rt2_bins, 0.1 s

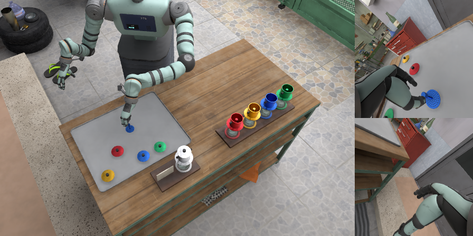R 425 -368 794, 0 0 -100, 94 -33 0, 81, tips 13 -10 103, 18 89 104, 3 90 105. L 676 33 834, 0 0 -100, -98 19 0, 16, tips 13 -19 104, 13 -60 106, 5 -36 62. Base. Camera 1401 357 1961, -57 -6 -82, -12 99 0

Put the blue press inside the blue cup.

0 128 128 128 128 128 128 0 128 128 128 128 128 128 128 128 128 128 128 127 128 128 128 208 128 126 128 128 129 129 128 128 128 128 128 128
